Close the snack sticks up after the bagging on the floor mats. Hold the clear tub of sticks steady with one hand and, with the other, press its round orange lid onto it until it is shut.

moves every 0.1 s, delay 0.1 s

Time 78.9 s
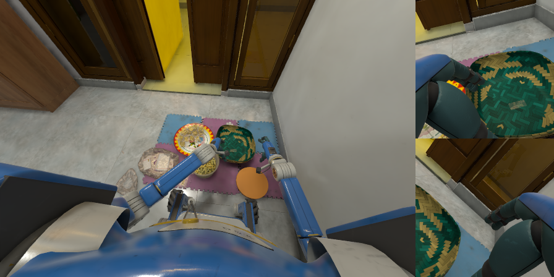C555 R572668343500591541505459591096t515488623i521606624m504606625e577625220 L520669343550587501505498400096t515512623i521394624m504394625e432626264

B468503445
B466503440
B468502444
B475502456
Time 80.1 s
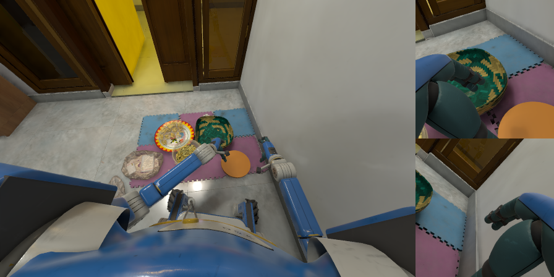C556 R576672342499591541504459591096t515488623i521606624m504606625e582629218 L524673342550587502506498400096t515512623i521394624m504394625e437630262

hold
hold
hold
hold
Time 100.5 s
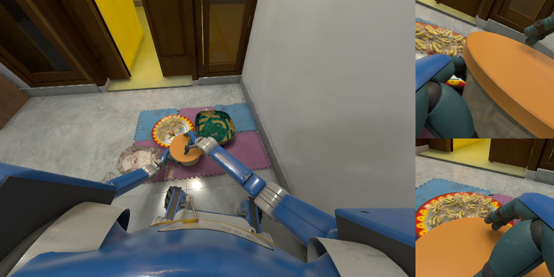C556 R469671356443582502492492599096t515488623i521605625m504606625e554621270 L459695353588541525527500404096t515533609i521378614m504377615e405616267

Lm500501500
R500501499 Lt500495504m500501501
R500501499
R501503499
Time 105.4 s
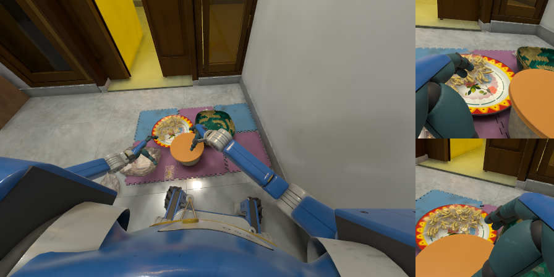C556 R480648350443582502492492599096t515488623i521605625m504606626e571620269 L432671345576564513517501401096t515536606i521370607m504369608e375586259

done
